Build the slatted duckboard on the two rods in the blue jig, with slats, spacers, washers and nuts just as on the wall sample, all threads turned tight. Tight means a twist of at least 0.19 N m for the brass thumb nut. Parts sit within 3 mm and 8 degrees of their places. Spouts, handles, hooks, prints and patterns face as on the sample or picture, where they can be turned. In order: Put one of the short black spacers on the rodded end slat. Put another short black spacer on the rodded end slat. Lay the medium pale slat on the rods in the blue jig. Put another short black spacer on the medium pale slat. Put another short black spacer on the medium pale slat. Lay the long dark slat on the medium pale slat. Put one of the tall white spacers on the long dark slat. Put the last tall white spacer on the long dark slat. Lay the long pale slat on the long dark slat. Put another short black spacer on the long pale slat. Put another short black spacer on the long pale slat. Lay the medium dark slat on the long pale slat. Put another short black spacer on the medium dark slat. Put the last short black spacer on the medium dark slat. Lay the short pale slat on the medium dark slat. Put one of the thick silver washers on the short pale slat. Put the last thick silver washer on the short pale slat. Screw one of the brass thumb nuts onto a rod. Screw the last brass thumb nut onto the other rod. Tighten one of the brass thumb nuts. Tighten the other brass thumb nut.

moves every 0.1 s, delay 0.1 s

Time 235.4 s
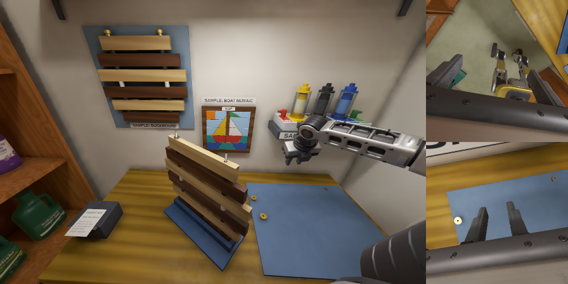C528 R592596375516590541599486492032e618540289 L420536258500600500585500553110e388508200 E468529

R549523506507515501500e505502488
R548522508507515501500e502501495
R549522509506515501500e500501499
R548521510506515501500e498502505
R548521511506515501500
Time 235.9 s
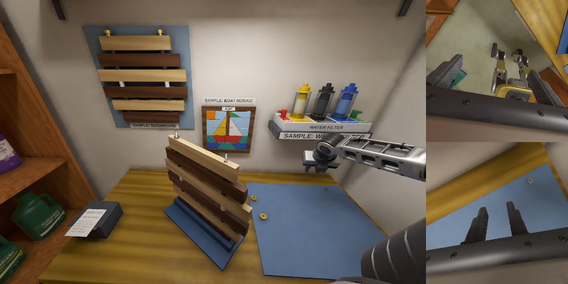C528 R619608380527585545592491463032e619540287 L420536258500600500585500553110e388508200 E468529

R548521512506514501500
R547521513506514501500
R548521513506514501500
R545522512506513501500
R533530510504510501500
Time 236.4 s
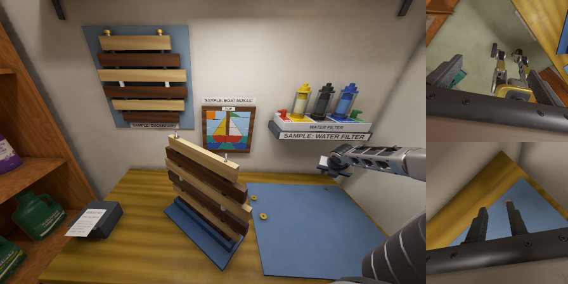C528 R645620386537581546580498440032e613539299 L420536258500600500585500553110e388508200 E468529

R519537507503506500500e471517535
R508533504e479523522
R503528500
R500516499
hold
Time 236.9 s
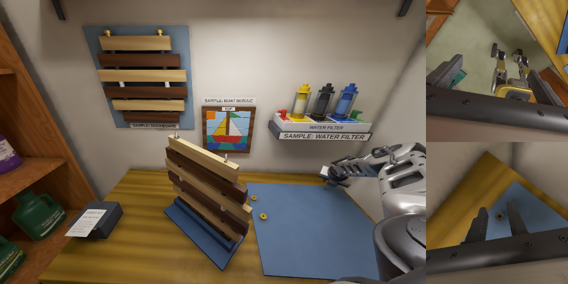C528 R650634388539580546576500435032e603548310 L420536258500600500585500553110e387508199 E468529

hold
hold
R500504500
R499509500
R498513500
R498514499
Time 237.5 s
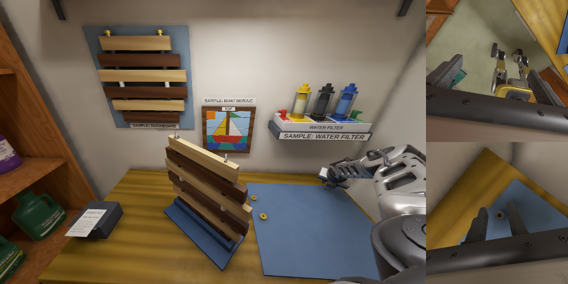C528 R650637388539580546576500435032e601551311 L420536258500600500585500553110e388508200 E468529

R499511499
R500508500
hold
hold
R500500500
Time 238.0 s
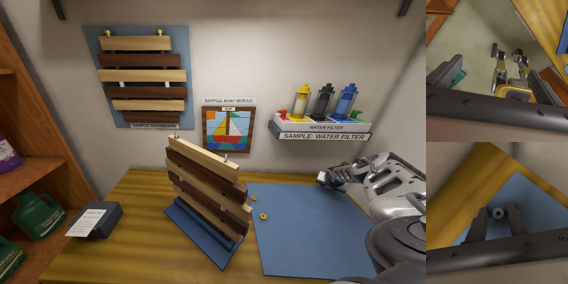C528 R649641388539580546576500435032e599555312 L420536258500600500585500553110e388508200 E468529

R500500500500500500467
hold
hold
hold
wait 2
R500491500
